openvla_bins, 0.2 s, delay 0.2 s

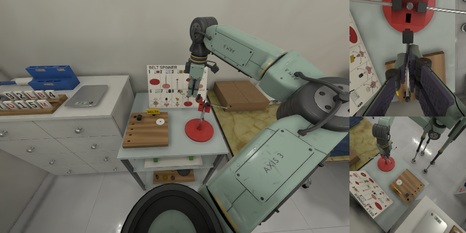R 85 -113 559, -4 69 72, -17 70 -69, 4. Base. Head -3 45. Camera 586, 0 -70 -71

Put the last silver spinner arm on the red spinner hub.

129 132 132 128 129 129 0 128 128 128 128 128
